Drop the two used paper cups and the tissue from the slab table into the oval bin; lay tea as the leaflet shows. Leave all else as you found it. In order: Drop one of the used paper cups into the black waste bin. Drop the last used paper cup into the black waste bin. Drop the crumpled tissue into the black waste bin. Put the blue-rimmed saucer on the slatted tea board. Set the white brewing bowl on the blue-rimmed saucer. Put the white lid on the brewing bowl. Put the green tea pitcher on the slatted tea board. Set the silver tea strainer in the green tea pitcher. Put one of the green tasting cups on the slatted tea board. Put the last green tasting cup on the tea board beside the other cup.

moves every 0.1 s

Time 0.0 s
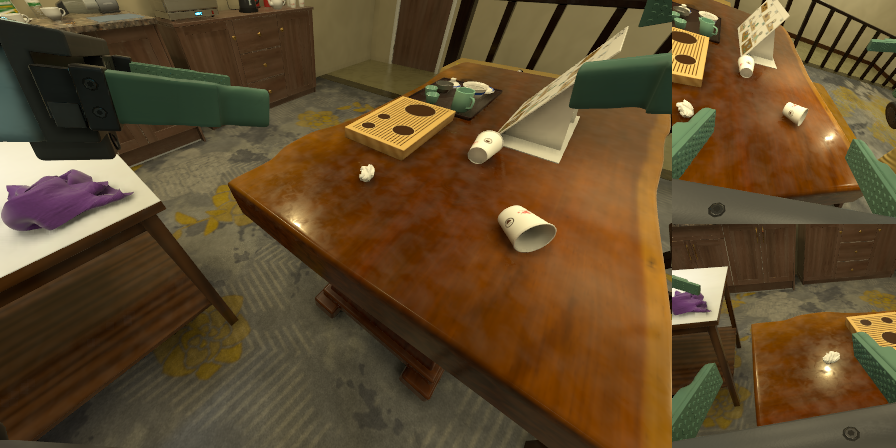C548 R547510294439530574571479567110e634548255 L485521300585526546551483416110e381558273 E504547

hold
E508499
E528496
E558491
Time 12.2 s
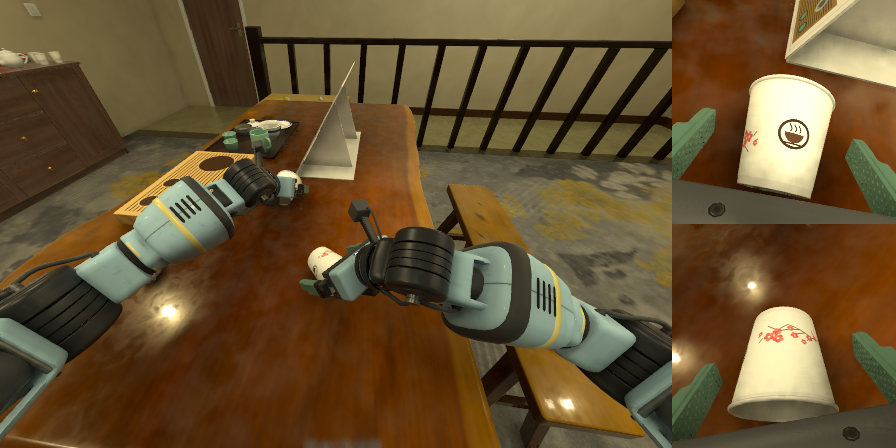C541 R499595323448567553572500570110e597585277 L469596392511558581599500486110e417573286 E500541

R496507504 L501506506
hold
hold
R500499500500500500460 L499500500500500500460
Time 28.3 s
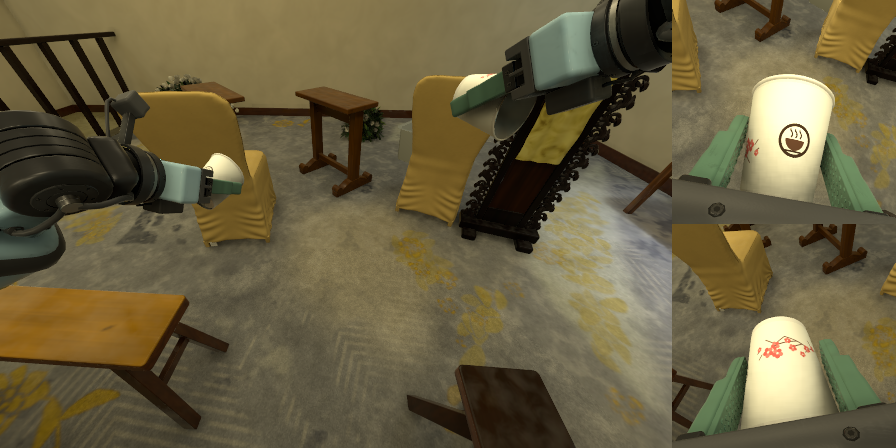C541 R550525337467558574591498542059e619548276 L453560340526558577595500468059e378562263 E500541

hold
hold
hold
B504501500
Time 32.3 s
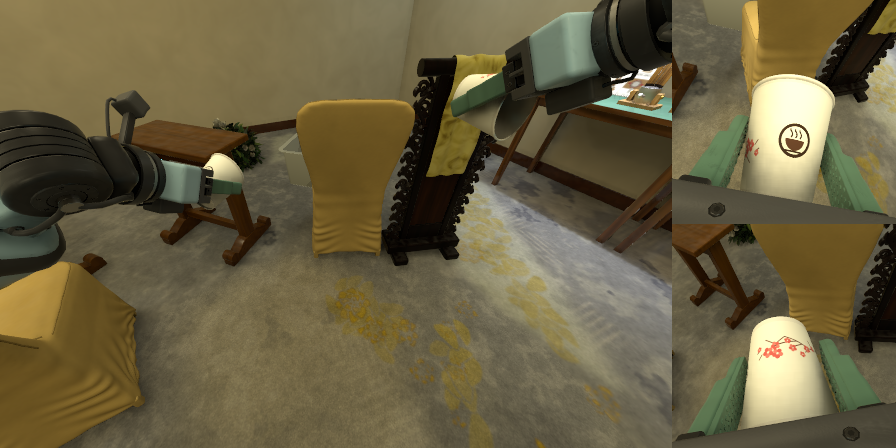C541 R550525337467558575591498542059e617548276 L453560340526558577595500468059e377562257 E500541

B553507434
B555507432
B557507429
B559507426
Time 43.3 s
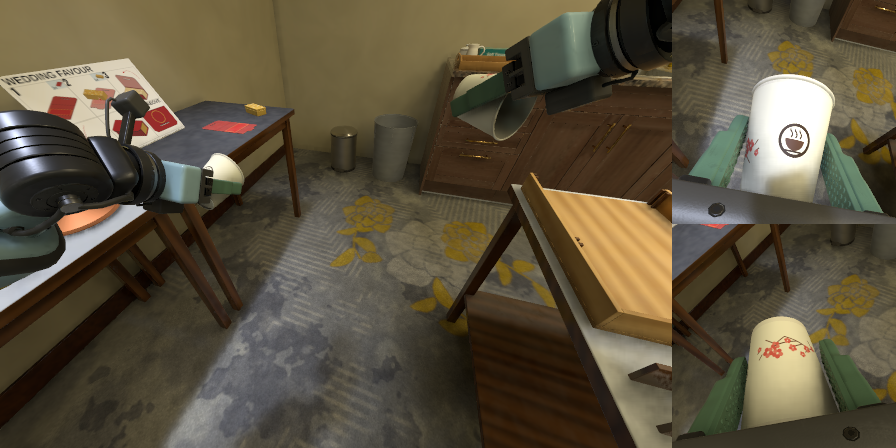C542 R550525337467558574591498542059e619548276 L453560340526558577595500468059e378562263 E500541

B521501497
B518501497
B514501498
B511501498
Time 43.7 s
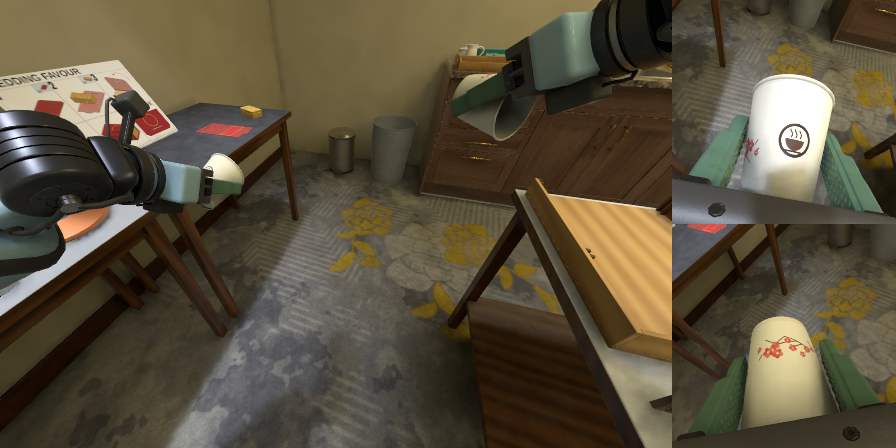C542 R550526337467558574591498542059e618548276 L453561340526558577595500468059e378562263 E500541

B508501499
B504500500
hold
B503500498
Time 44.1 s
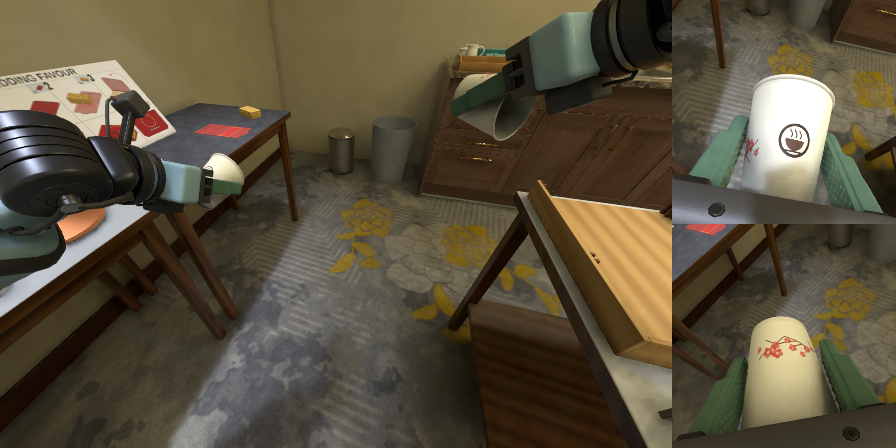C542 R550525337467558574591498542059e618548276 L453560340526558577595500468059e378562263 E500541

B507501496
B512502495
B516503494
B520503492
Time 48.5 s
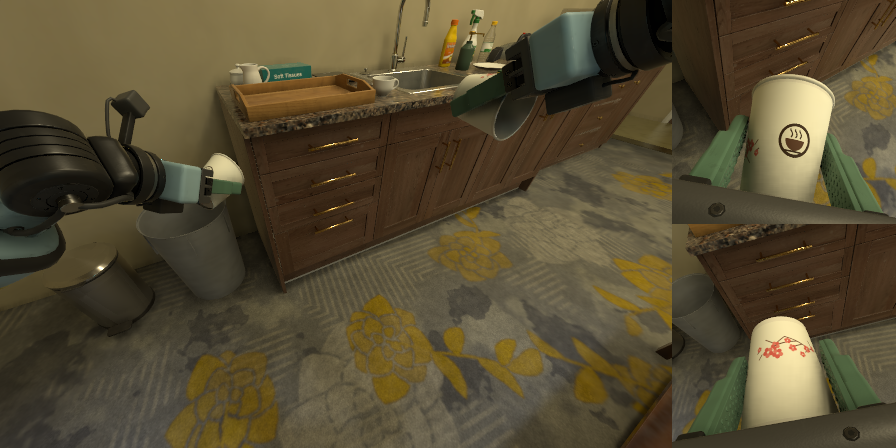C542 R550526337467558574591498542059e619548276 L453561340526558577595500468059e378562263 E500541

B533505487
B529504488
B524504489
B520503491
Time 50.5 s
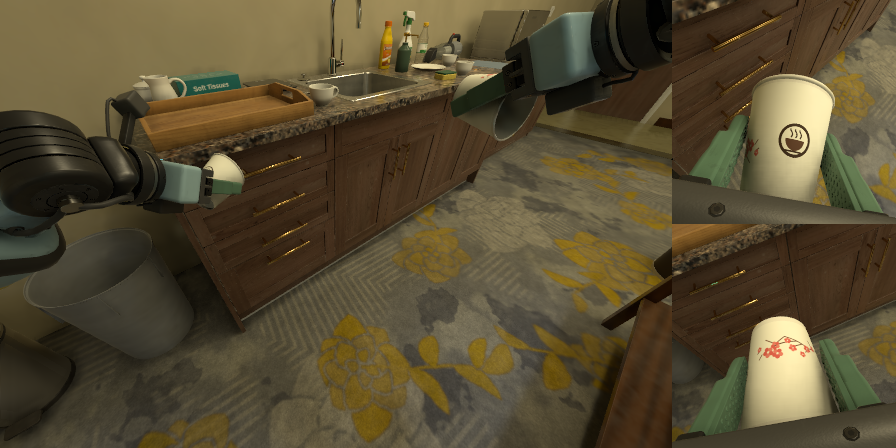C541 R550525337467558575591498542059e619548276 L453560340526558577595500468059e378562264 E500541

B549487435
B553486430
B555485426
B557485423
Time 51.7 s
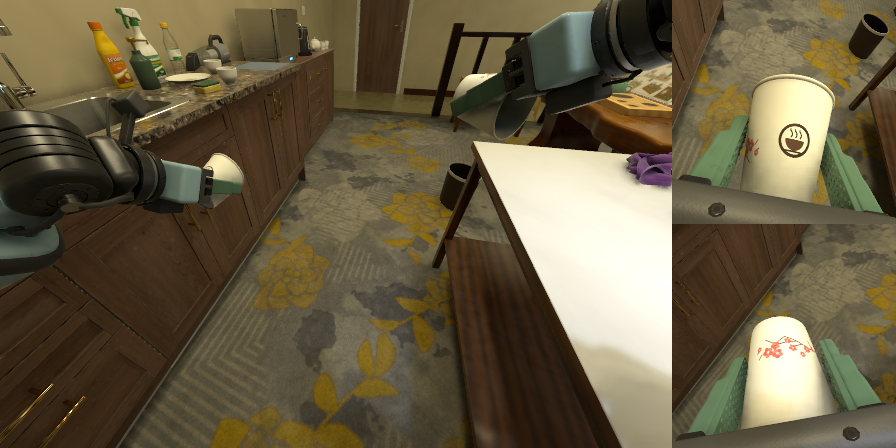C542 R550526337467558574591498542059e618548276 L453561340526558577595500468059e378562263 E500541

B529493461
B522495470
B515497480
B508499490
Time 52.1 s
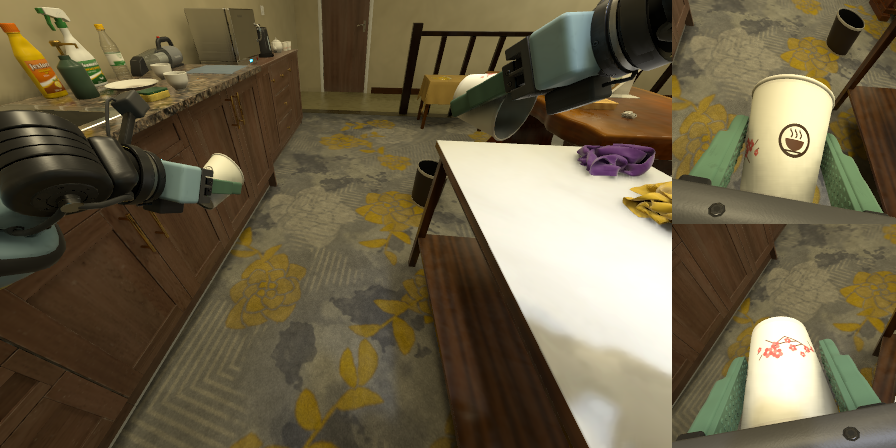C542 R550526337467558574591498542059e618548275 L453561340526558577595500468059e378562263 E500541

hold
B503501500
B508501499
B513501497
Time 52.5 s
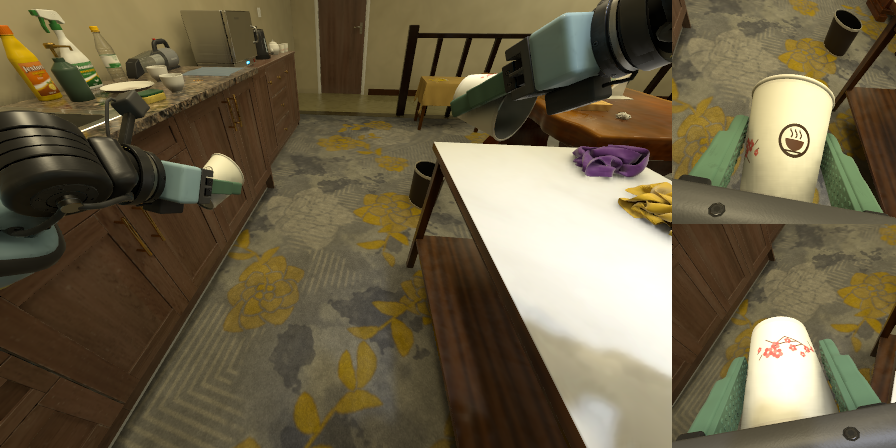C541 R550525337467558575591498542059e619548276 L453560340526558577595500468059e378562264 E500541

B518501496
B522502496
B525502495
B529503494
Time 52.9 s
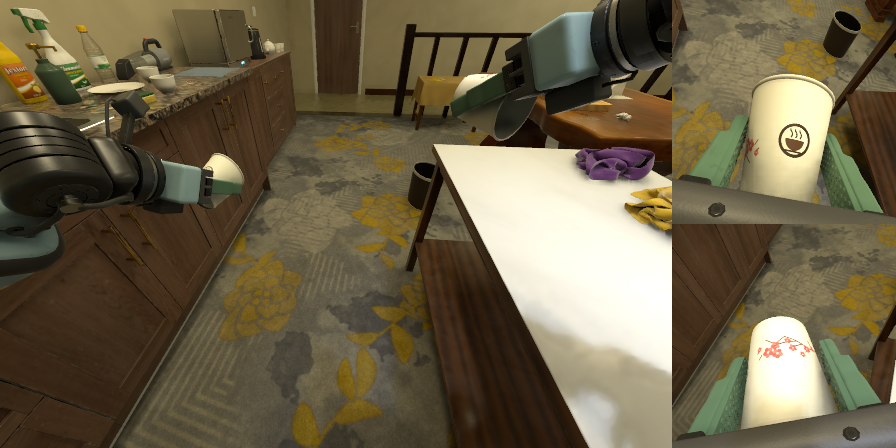C541 R550525337467558574591498542059e619548276 L453560340526558577595500468059e378562263 E500541

B532503494
B536503493
B540503492
B543504491
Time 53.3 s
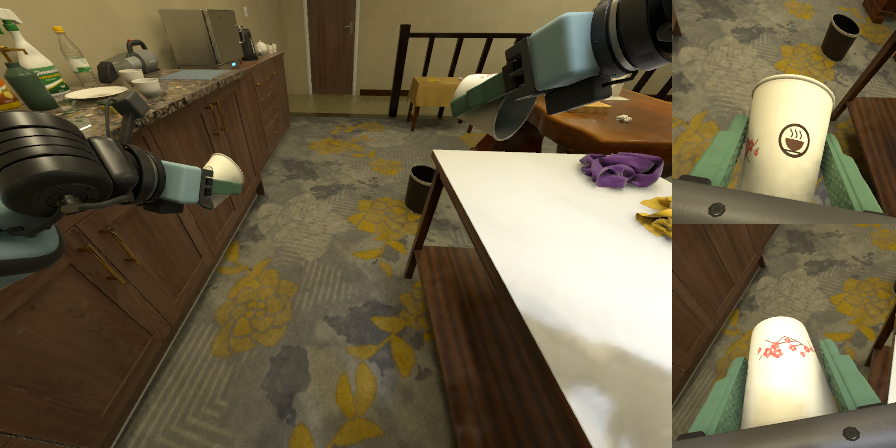C541 R550525337467558574591498542059e619548276 L453560340526558577595500468059e378562263 E500541

B546504491
B549504490
B552505490
B555505489
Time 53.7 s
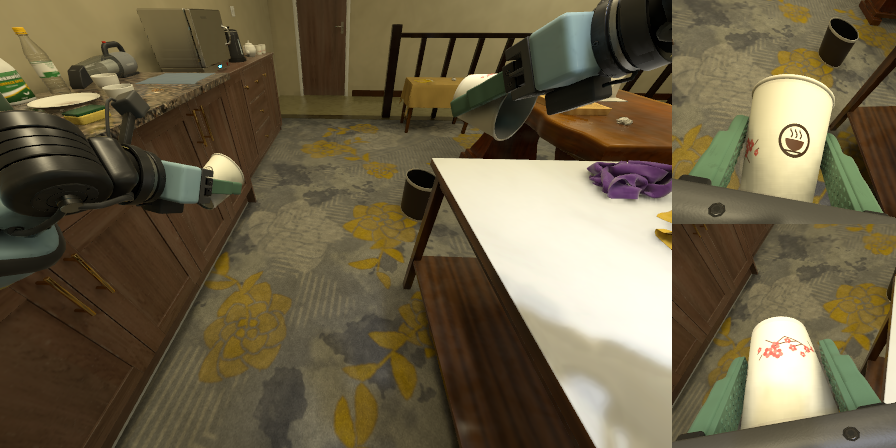C541 R550525337467558574591498542059e618548276 L453560340526558577595500468059e378562263 E500541

B558505489
B560505488
B563505487
B565505487
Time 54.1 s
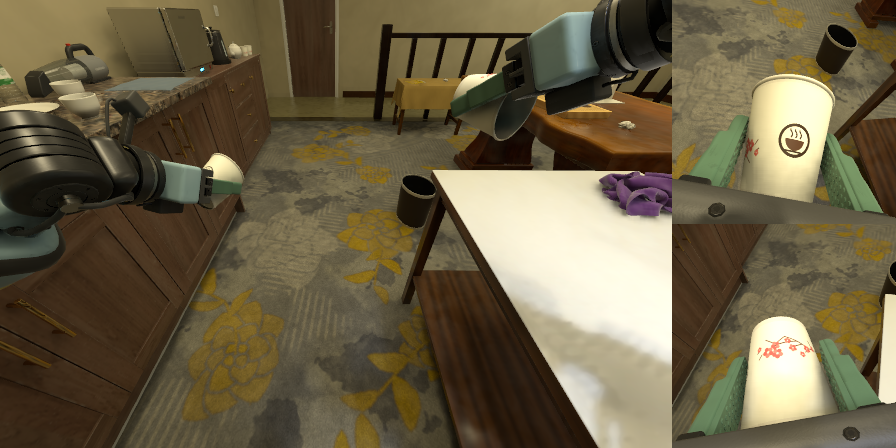C541 R550525337467558574591498542059e619548276 L453560340526558577595500468059e378562263 E500541

B566506487
B568506487
B569506486
B570506486
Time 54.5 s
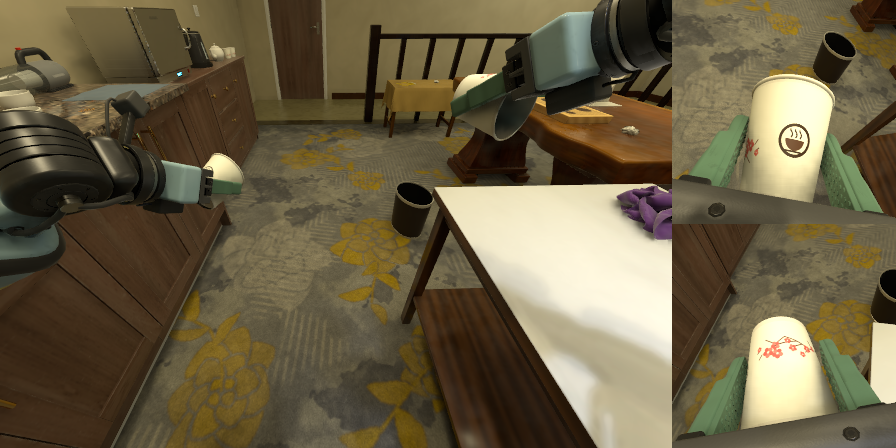C541 R550525337467558574591498542059e619548276 L453560340526558577595500468059e378562263 E500541

B571506486
B572506486
B573506485
B573506485
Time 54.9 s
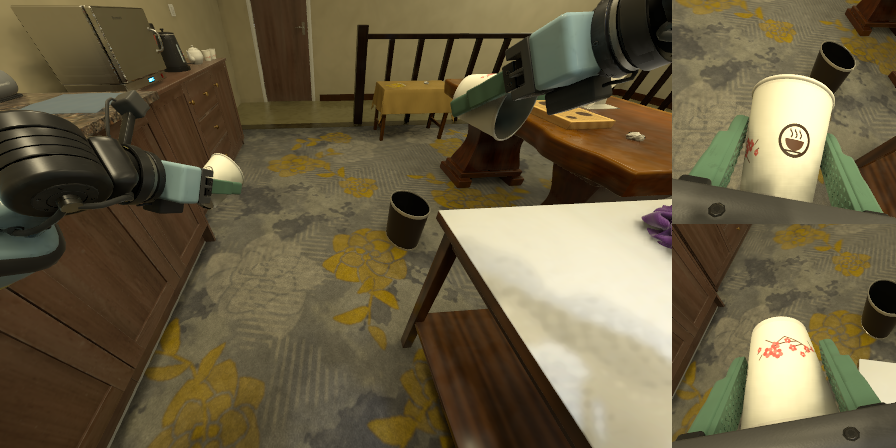C541 R550525337467558574591498542059e619548276 L453560340526558577595500468059e378562263 E500541

B573506486
B572506486
B572506486
B571506486
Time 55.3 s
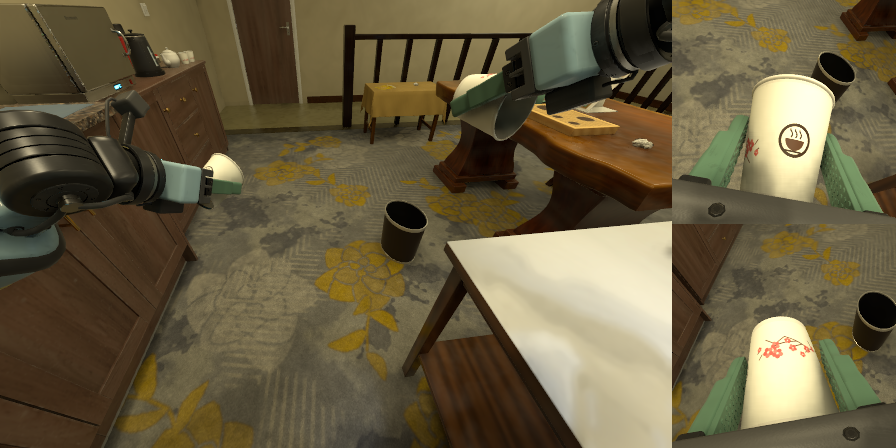C541 R550525337467558574591498542059e619548276 L453560340526558577595500468059e378562263 E500541

B570505486
B569505486
B568506486
B566506487
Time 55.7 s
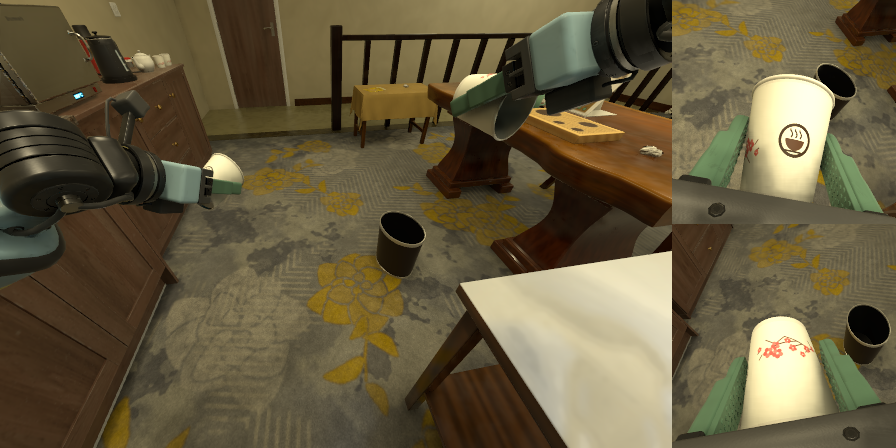C541 R550525337467558574591498542059e618548276 L453560340526558577595500468059e378562263 E500541

B564505487
B562505487
B560505488
B558505489
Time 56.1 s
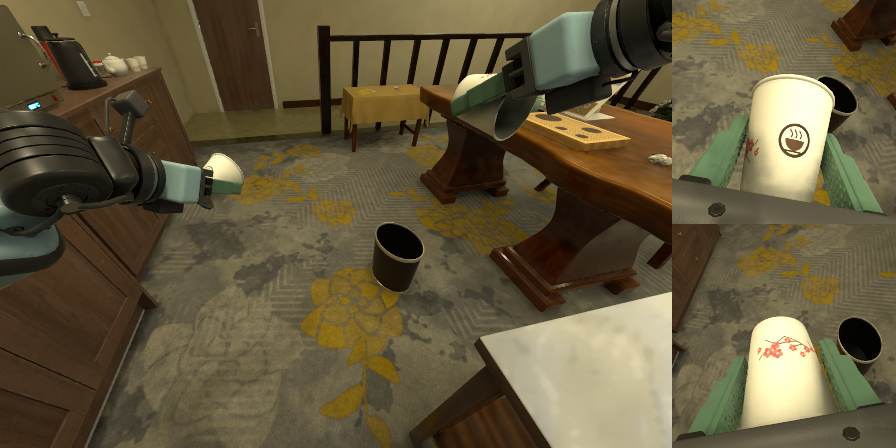C542 R550525337467558574591498542059e618548276 L453560340526558577595500468059e378562263 E500541

B555505489
B552505490
B549504490
B546504491
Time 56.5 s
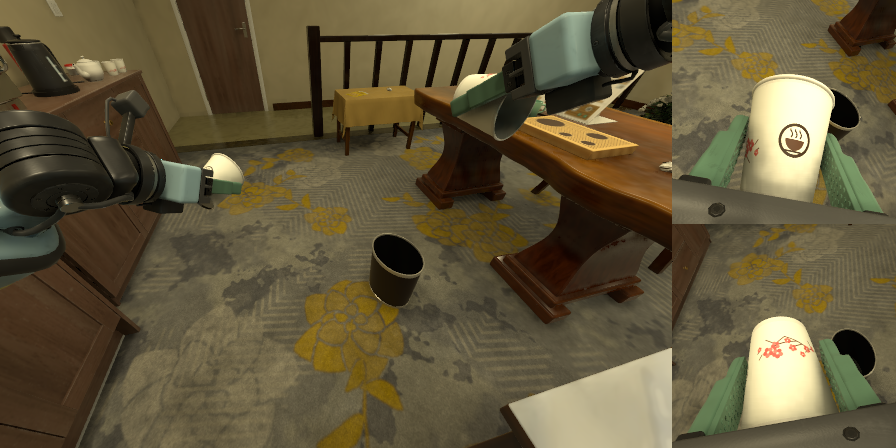C542 R550525337467558574591498542059e619548276 L453560340526558577595500468059e378562263 E500541

B543504492
B539504492
B535503493
B532503494
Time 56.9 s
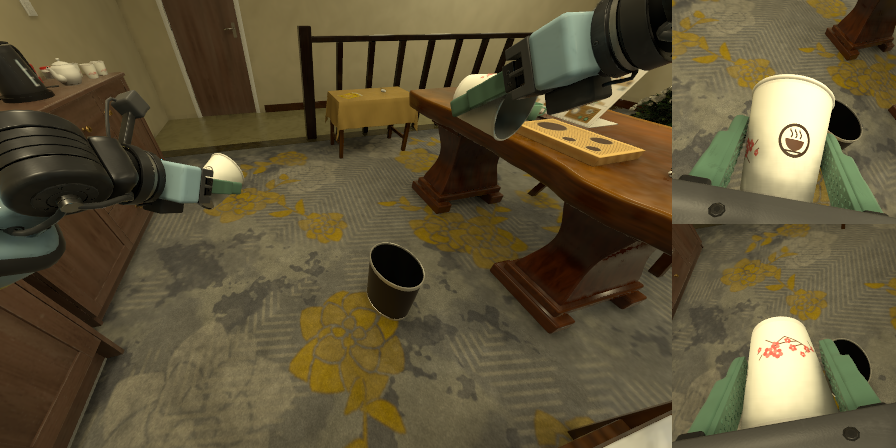C542 R550525337467558574591498542059e619548276 L453561340526558577595500468059e378562263 E500541

B528502494
B524502495
B520502496
B516502497
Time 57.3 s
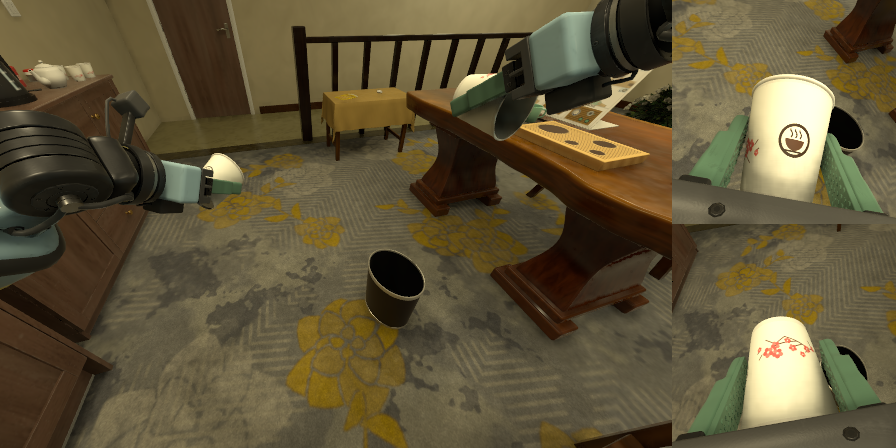C542 R550525337467558574591498542059e618548276 L453560340526558577595500468059e378562263 E500541

B512501497
B508501498
B504500499
hold
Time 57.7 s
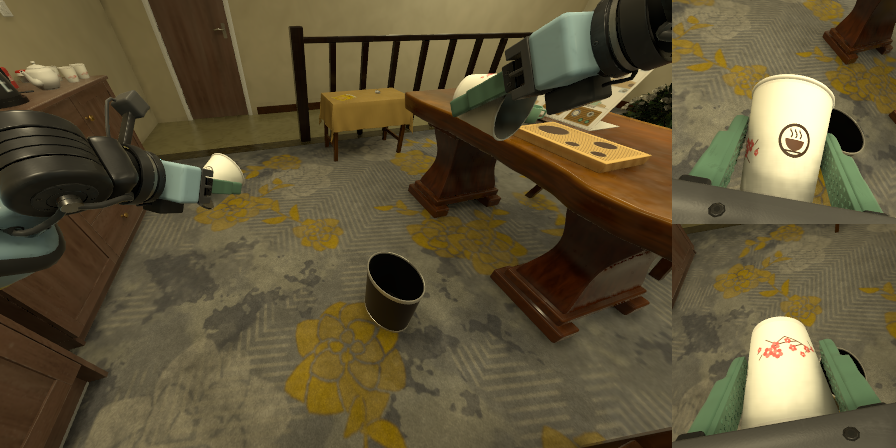C542 R550525337467558574591498542059e619548276 L453561340526558577595500468059e378562263 E500541

hold
hold
hold
hold
B502501498
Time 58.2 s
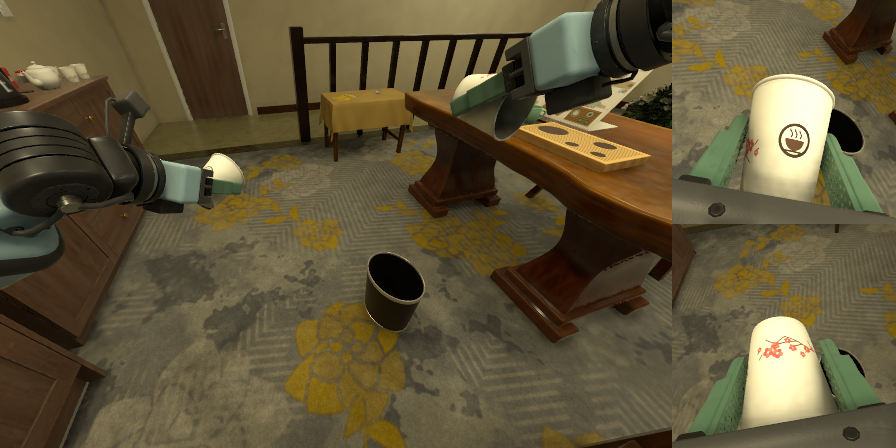C541 R550525337467558574591498542059e619548276 L453560340526558577595500468059e378562263 E500541

B508503494
B516506488
B524509482
B532511476
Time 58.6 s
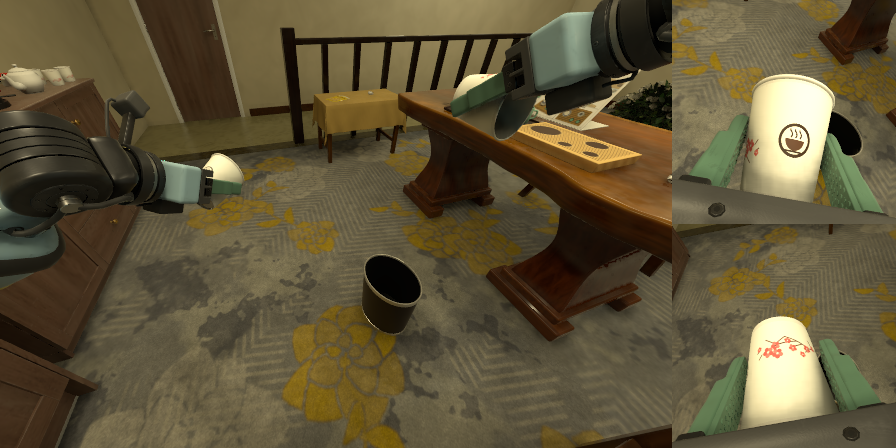C541 R550525337467558574591498542059e618548276 L453560340526558577595500468059e378562263 E500541

B538513471
B544516467
B550518463
B554519459
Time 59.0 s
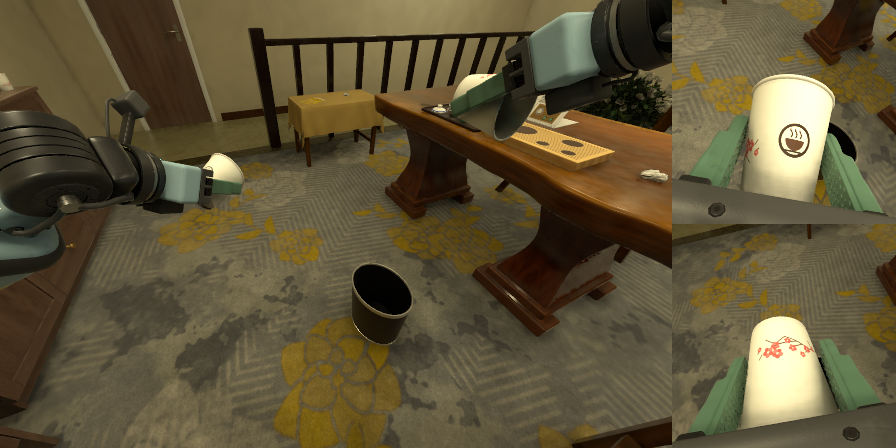C541 R550525337467558575591498542059e619548276 L453560340526558577595500468059e378562264 E500541

B558519455
B561520453
B563521452
B564521452
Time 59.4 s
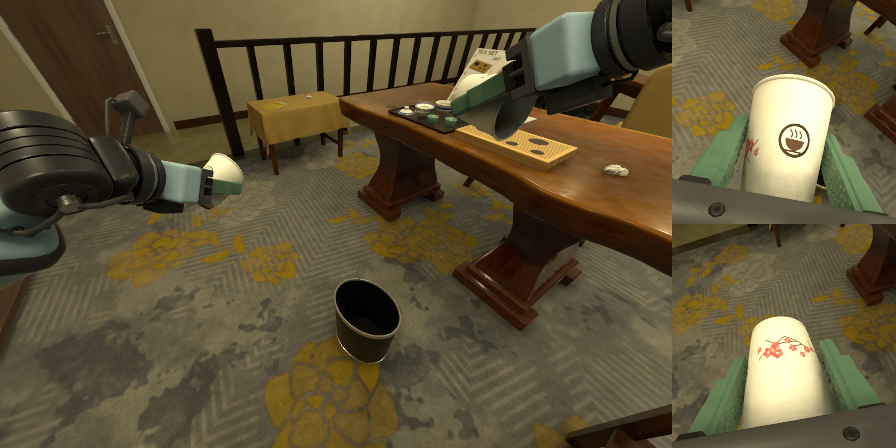C541 R550525337467558574591498542059e619548276 L453560340526558577595500468059e378562263 E500541

B564521452
B563521452
B561521453
B558520456
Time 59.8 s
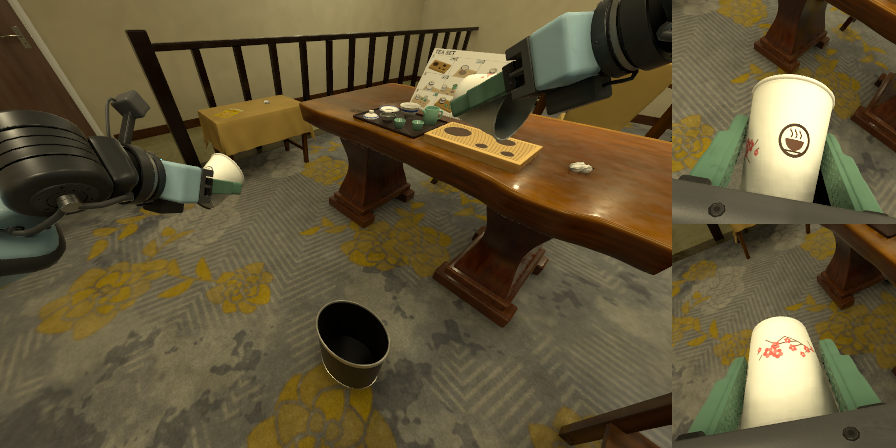C542 R550525337467558574591498542059e619548276 L453561340526558577595500468059e378562263 E500541

B554519459
B550517463
B544515467
B538513471
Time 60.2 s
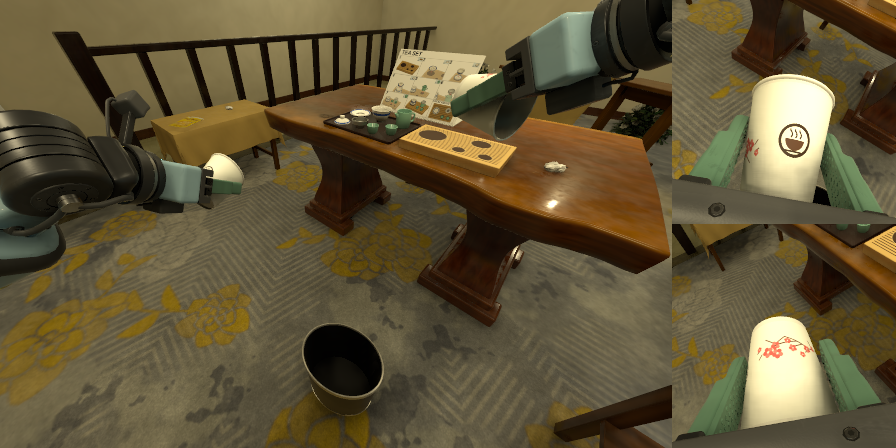C542 R550526337467558574591498542059e619548275 L453561340526558577595500468059e378562263 E500541

B531511476
B523509482
B516506488
B508503494
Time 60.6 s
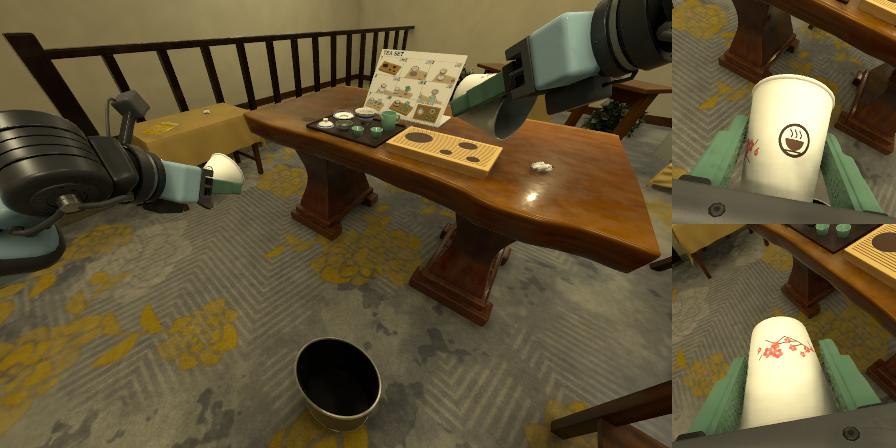C542 R550525337467558574591498542059e619548276 L453561340526558577595500468059e378562263 E500541

hold
hold
hold
hold
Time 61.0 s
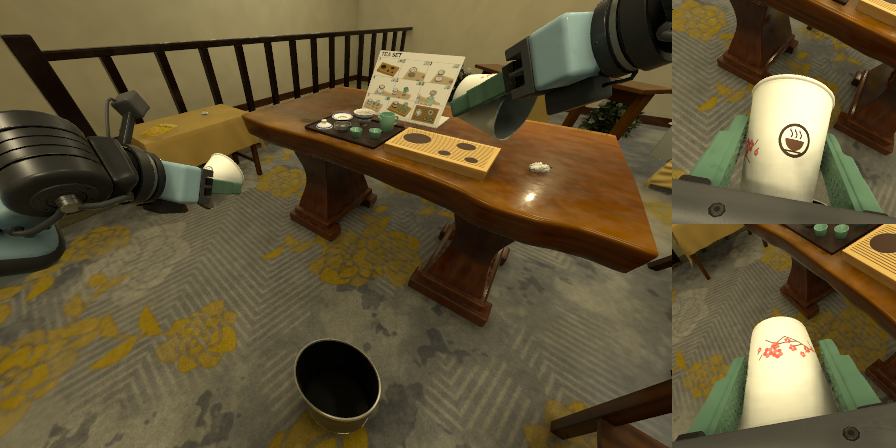C541 R550525337467558574591498542059e618548276 L453560340526558577595500468059e378562263 E500541

hold
hold
hold
L505512499499503500500
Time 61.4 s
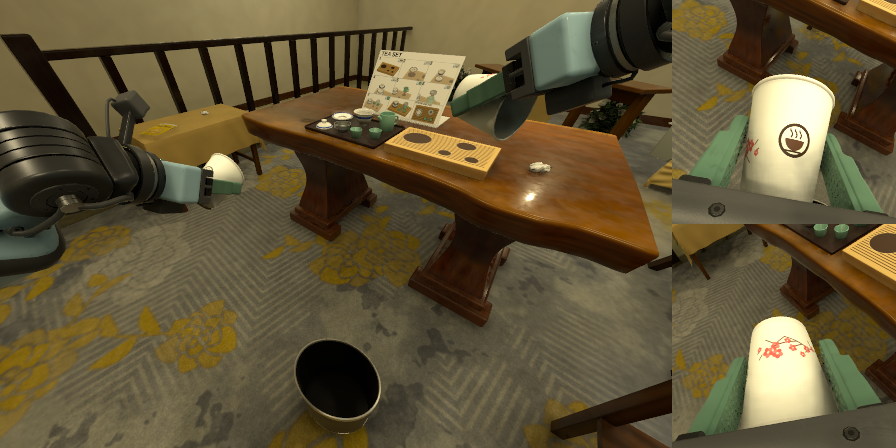C541 R550525337467558574591498542059e618548276 L453561340527558577595500467059e378562263 E500541

L511526498498507500500
L517539496498510500500
L521547495498512500500
L523550494497513500500
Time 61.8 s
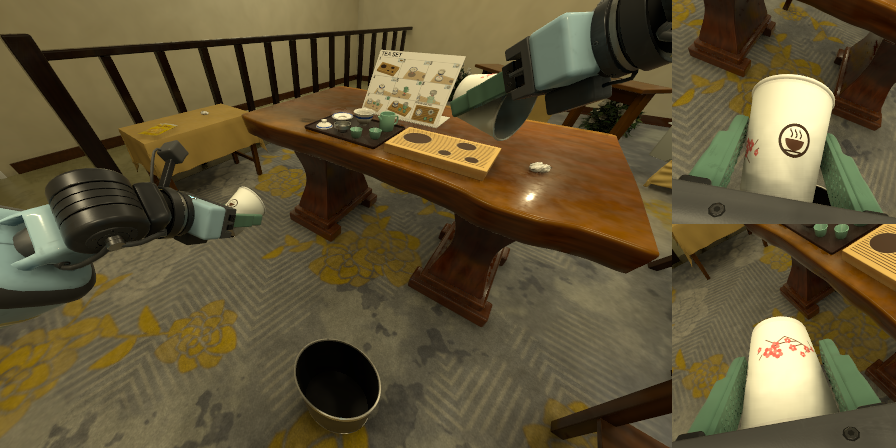C541 R550525337467558574591498542059e619548276 L461579338538561570588499453059e378569261 E500541

L523551493497513500500e503518494
L522551493498512500500e504517495
L521551493498511500500e506519496
L522551492498510500500e508521497
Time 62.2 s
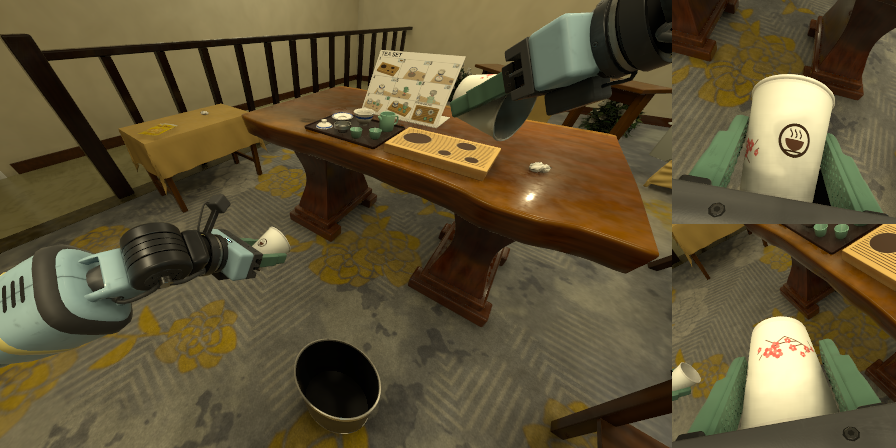C541 R550525337467558574591498542059e619548276 L471602335550563559578497438059e380577259 E500541

L522550492499509499500e510521497
L521550491499508500500e511521497
L521550491499508500500e513520499
L522550490499508500500e514520499
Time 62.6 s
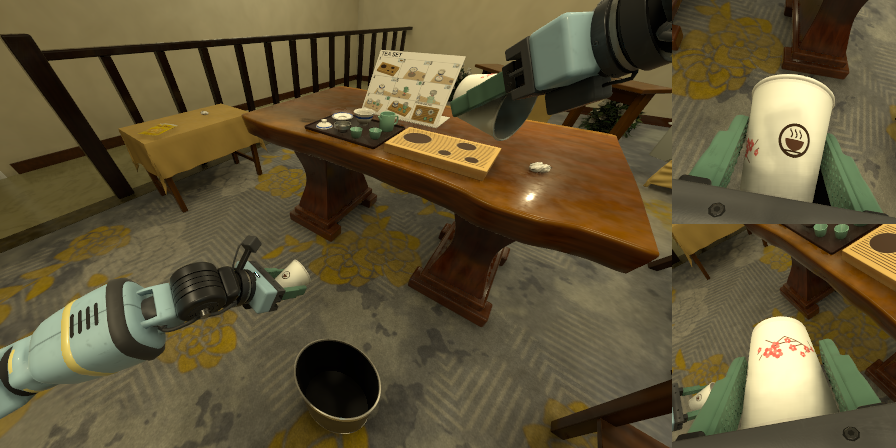C541 R550525337467558574591498542059e618548276 L481624331558563552570495428059e386586258 E500541

L521550490499507500500e516521499
L521549490499505501500e518521499
L521549489499505501500e520520499
L521550488499505501500e521520498
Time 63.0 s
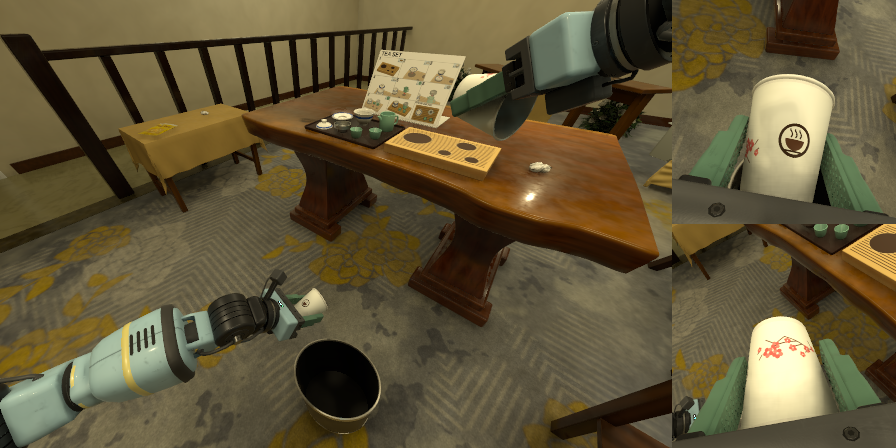C541 R550525337467558574591498542059e618548276 L490646327561565545563495422059e394596258 E500541

L520550488499504502500e522521498
L520549488499502502500e525521498
L520549488498502503500
L520550487498502504500
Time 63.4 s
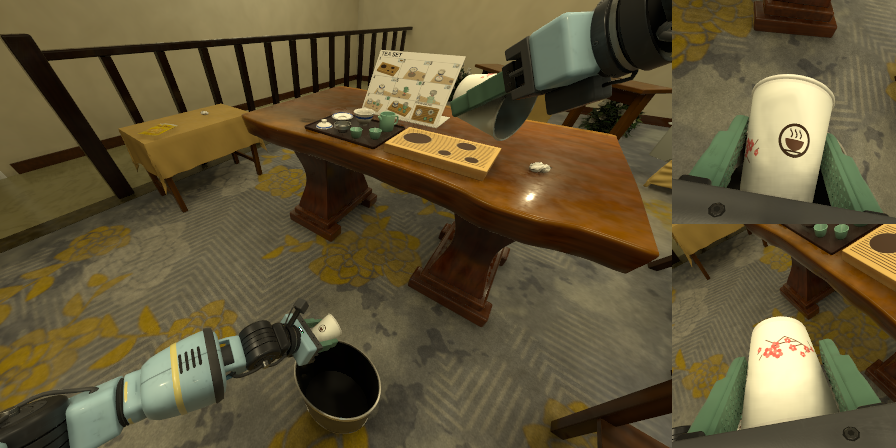C541 R550525337467558574591498542059e619548276 L499668321561568541560495420059e405605257 E500541

L519548488498501504500
L516540488498500503500
L512528491499500503500
L506515495
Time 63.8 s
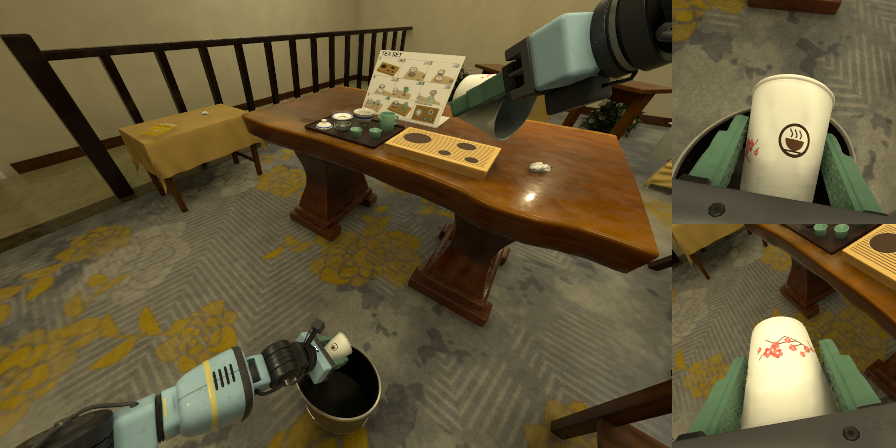C541 R550525337467558574591498542059e618548276 L506683317558572539559496420059e416612255 E500541

hold
hold
hold
L500500500500500500540
L500500500500500500540
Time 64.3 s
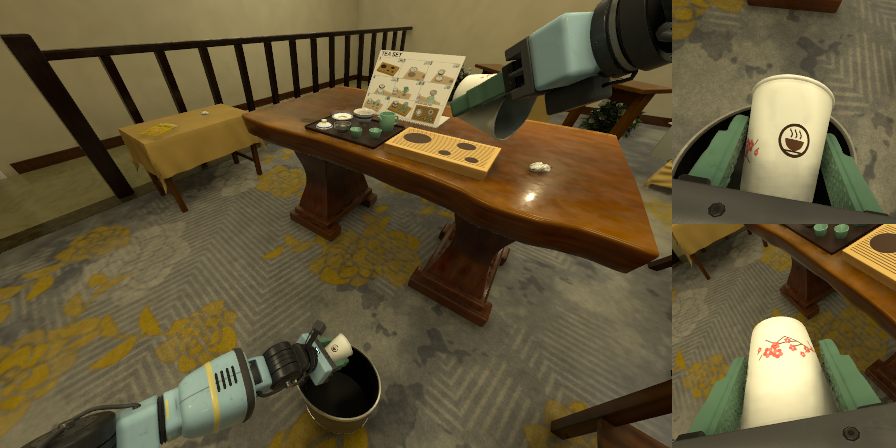C541 R550525337467558574591498542059e619548276 L506684317558572539559496420066e417612254 E500541

L500500500500500500539
hold
hold
hold
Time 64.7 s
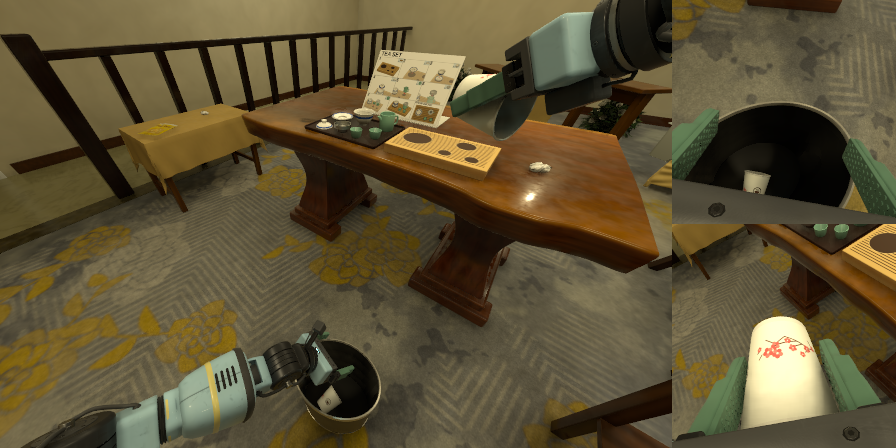C541 R550525337467558574591498542059e619548276 L506684317558572539559496420105e417612254 E500541

hold
hold
hold
hold
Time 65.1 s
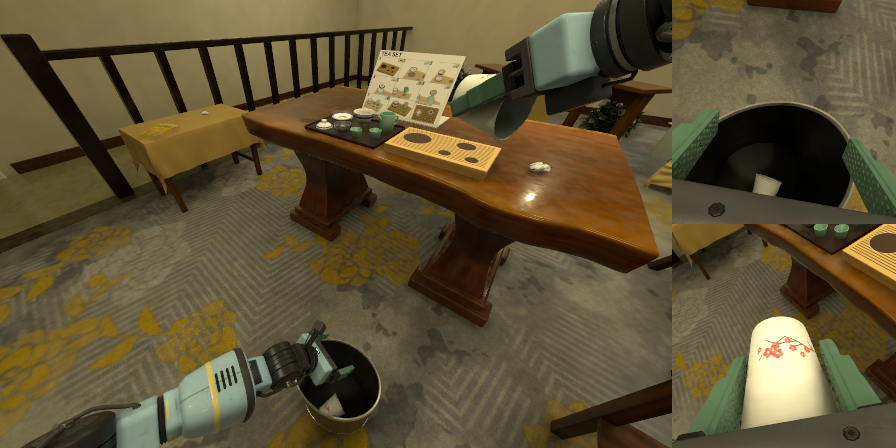C541 R550525337467558574591498542059e619548276 L506684317558572539559496420105e417612254 E500541

hold
hold
hold
R496512500500498500500 L493491503500500499500
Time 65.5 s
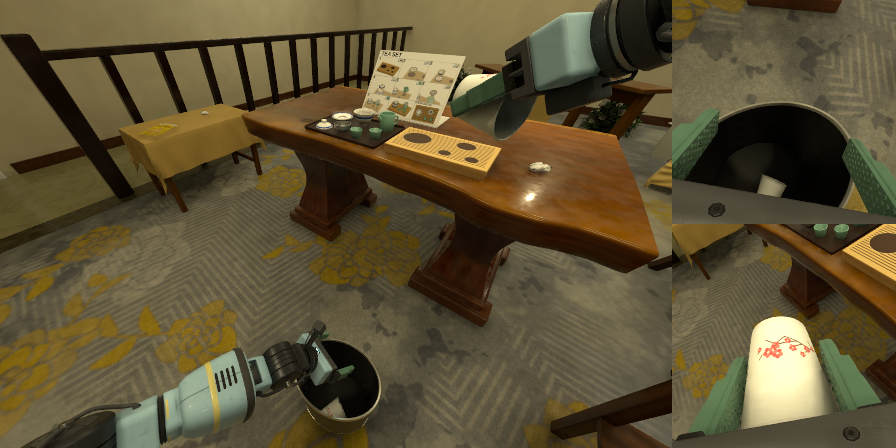C541 R550525337467558574591498542059e619548276 L506684317558572539559496420105e417612254 E500541

R492525500499496500500 L486480505501499498500e480490503
R488538500499494500500 L478469507501499497500e470486502
R485546498499492500500 L474461507502499497500e465483500
R483550497498491501500 L471458508502499497500
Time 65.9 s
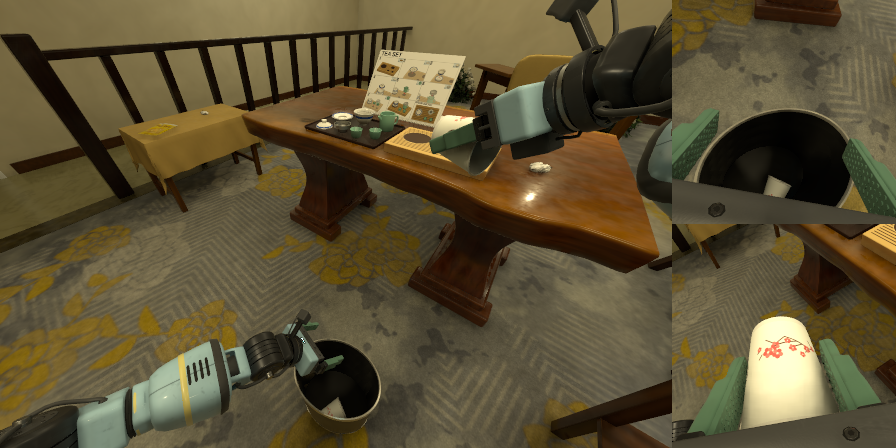C541 R545541336461559570587499550059e620558273 L497671319560569542561496421105e405607255 E500541

R482552496498492501500 L471457507502498497500
R483552496499492500500 L471457508501497497500
R484551496499492500500 L471458507501497498500
R484550496498493501500 L471457507501497499500
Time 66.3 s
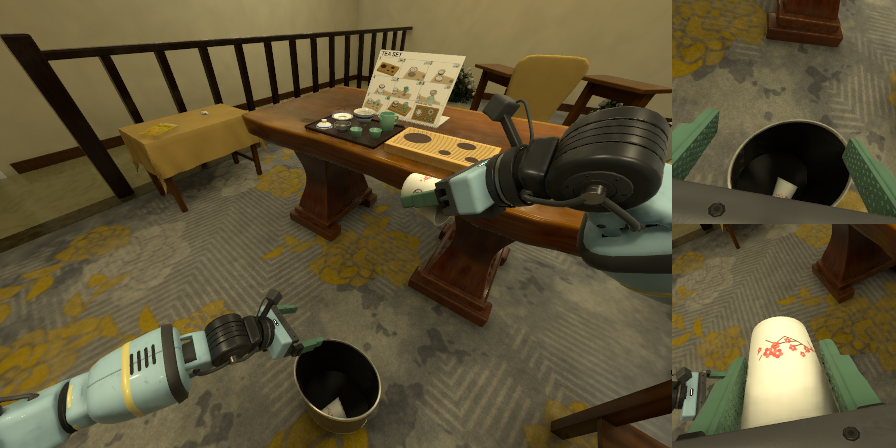C541 R538563335452560564580500560059e621571268 L484652322560565545563495423105e391597253 E500541

R483550496498493501500 L470458507501496499500e473474496
R483551496499493500500 L470458507501495499500e474473495
R484551496499493500500 L470457507500494500500
R484551495499494501500 L470457506500494500500
